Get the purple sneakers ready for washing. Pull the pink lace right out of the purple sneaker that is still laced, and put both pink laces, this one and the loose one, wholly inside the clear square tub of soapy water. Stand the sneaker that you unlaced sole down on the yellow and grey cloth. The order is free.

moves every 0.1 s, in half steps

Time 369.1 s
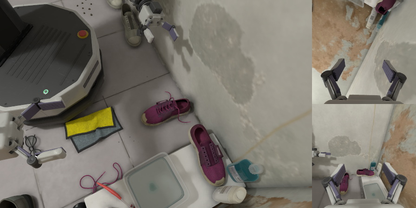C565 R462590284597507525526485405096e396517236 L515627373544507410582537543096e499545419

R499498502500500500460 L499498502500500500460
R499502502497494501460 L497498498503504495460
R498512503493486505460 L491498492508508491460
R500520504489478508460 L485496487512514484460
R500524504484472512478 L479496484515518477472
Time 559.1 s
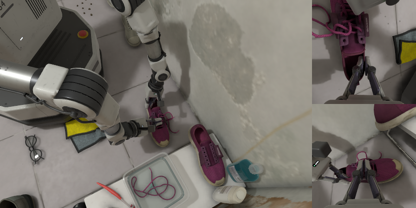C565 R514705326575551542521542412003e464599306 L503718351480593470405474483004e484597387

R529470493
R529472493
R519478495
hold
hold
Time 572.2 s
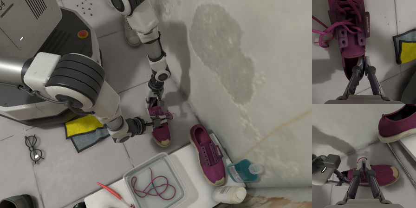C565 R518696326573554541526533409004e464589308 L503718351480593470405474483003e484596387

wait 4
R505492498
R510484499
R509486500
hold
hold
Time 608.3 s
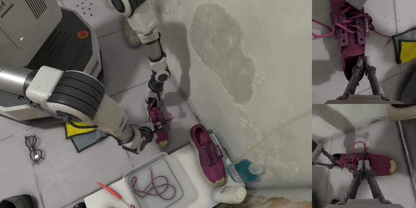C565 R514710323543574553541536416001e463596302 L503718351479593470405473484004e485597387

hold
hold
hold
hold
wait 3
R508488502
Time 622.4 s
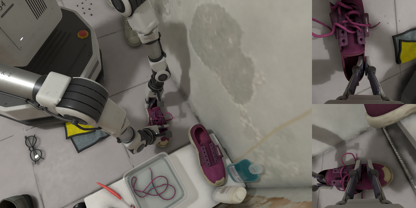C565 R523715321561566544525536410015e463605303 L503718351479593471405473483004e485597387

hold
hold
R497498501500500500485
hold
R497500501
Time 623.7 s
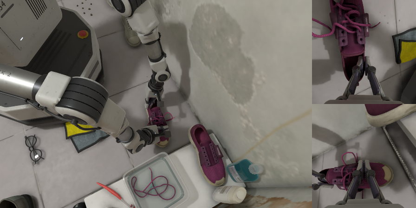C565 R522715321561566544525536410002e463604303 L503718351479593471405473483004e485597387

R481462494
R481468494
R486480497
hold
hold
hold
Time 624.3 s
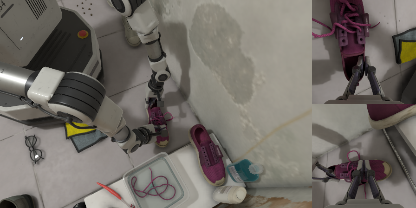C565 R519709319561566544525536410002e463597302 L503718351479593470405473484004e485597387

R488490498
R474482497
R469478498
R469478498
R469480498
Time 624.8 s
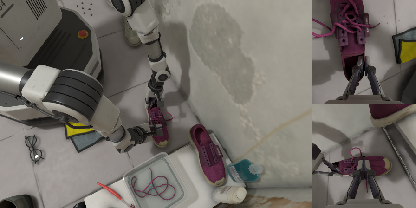C565 R513706319561566543525536410002e463592301 L503718351479593470405473484004e485597387

R472480500
R481488501
hold
hold
hold
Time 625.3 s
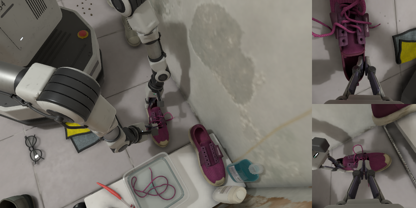C565 R509703319561566544525536410002e462589300 L503718351479593470405473483004e485597387

hold
R490492497
R484486496
R486488497
hold
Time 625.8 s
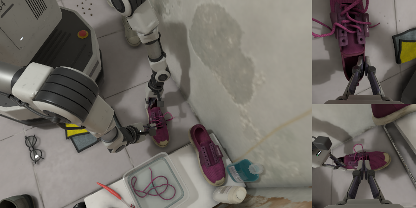C565 R507702318561566544525536410002e461587298 L503718351479593470405473484004e485597387

hold
hold
hold
R483502502
R469508501
R475506500
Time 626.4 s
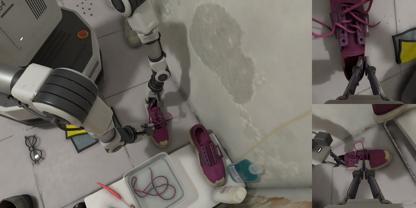C565 R505702318561566544525536410002e461588298 L503718351479593470405473484004e485597387

hold
R497498501500500500500
hold
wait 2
R487506502
R477514503
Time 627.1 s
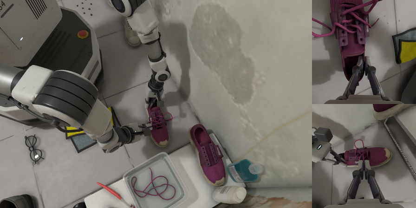C565 R502704319561566544525536410002e461589297 L503718351479593470405473484004e485597387

R480512503
R490504501
hold
hold
hold
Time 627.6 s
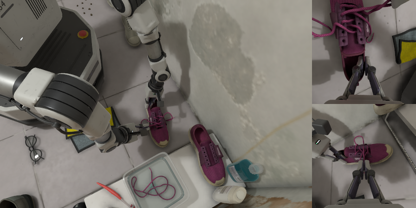C565 R500706319561566544525536410002e461591297 L503718351479593470405473483004e485597387

hold
hold
hold
hold
hold
R500498500500500500516
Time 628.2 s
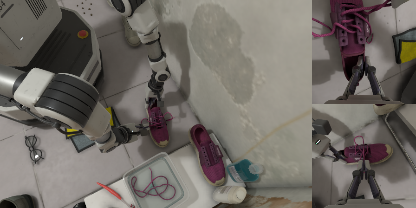C565 R500706319561566544525536410003e461591297 L503718351479593470405473483004e485597387

hold
hold
hold
hold
hold
hold
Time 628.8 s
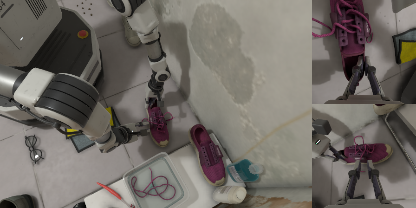C565 R500706319561566544525536410018e461591297 L503718351479593470405473483004e485597387

R513484498499498502500
R528472500498494503500
R541476505497492505500
R546492512499494506500
R550502517499494506500
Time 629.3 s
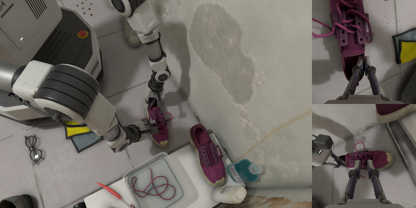C565 R509702320556569546528537411018e462587300 L503718351479593470405473483004e485597387

R549508519497494505500
R543508517498494503500
R533506514498496503500
R518502508
hold
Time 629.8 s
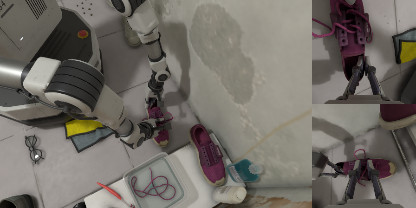C565 R517704324551572547530536412018e464591305 L503718351479593470405473483004e485597387

hold
R500498500497494498500
R502498501494486494500
R502500501492478493500
R501500503491474492500
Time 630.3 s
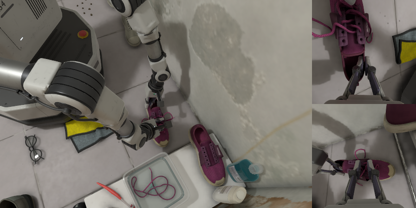C565 R518704324548572550541531414018e463591305 L503718351479593470405473483004e485597387

R503500504487470490500
R503500504485466489500
R504502505484466491500
R503500504486466492500
R503500504487466490500
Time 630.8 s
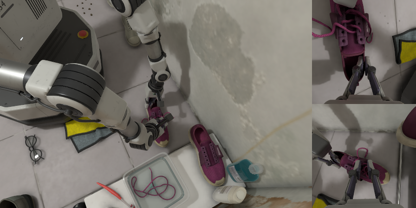C565 R519705325539575554567517428018e464593305 L503718351479593470405473483004e485597387

R503500502487466490500
R505500503487466490500
R503500504487466490500
R503500504485466489500
R503500504485466489500
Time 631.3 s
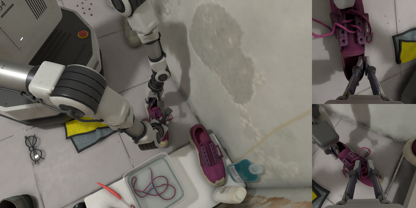C565 R520706326530578555586504448018e464595305 L503718351479593470405473483004e485597387

R503500502487466490500
R503500502487468490500
R503500502489474491500
R503500504491480495500
R501500503495486497500
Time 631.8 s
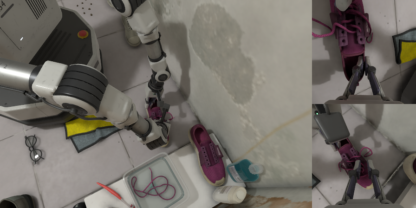C565 R521706326521582553596493473018e464597307 L503718351479593470405473483004e485597387

R499498502495490497500
hold
hold
R500498500
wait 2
R497508505
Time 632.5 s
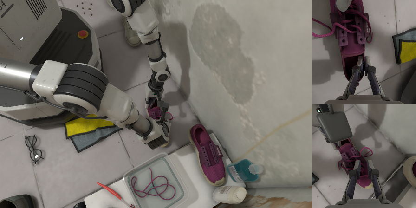C565 R521706326520583553597491477018e464597307 L503718351479593470405473483004e485597387

R497520510
R496526511
R497524510
R499514506
R498504503
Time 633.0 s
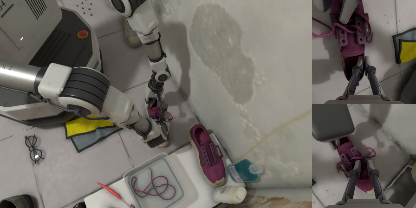C565 R520712328520582553597491477018e465602308 L503718351479593471405473483004e485597387

hold
hold
hold
hold
R499500502500500500482
R499502502
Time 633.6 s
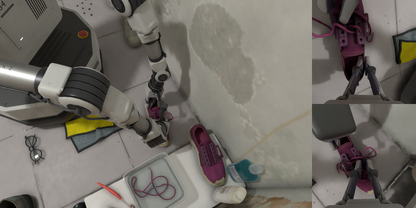C565 R520712329520582553597492477006e465602309 L503718351479593471405473482004e485597387

hold
hold
hold
hold
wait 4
R497486496
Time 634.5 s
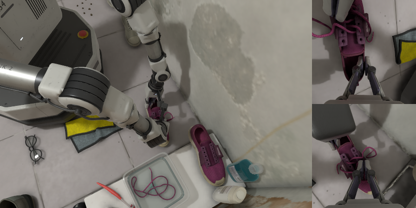C565 R520712329520582553597492477003e465602309 L503718351479593471405473483004e485597387

R496474491
R497466489
R496472491
R497480494
hold
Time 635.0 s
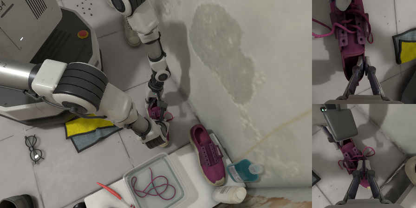C565 R519706327520582553597491477002e464596307 L503718351479593470405474483004e485597387

hold
hold
hold
hold
hold
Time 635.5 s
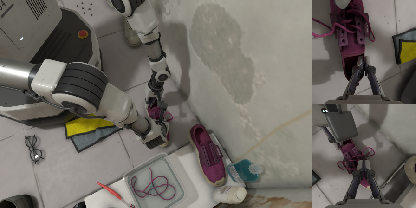C565 R519706326520582553597491477002e464596307 L503718351479593470405473483004e485597387

hold
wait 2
R491480492
R482462483
R478452478
R473454478500498500500
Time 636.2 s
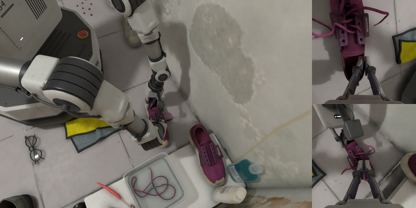C565 R516699323521582553597491476002e463589305 L503718351479593470405473484004e485597387

R470454476
R467458477
R463462479
R462464478
R463468479
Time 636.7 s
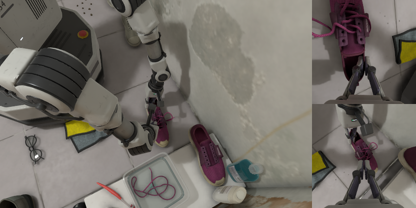C565 R507689317521582553597490477002e460576300 L503718351479593470405473483004e485597387

R468474484
R478484490
hold
hold
hold
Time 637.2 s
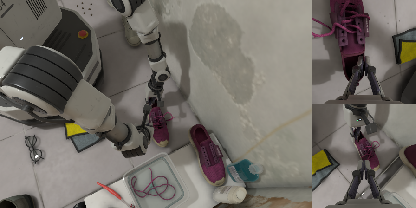C565 R503687315520582553597491477002e458572297 L503718351479593470405473483004e485597387

hold
R486494497
R471492490
R465492489
R468494491
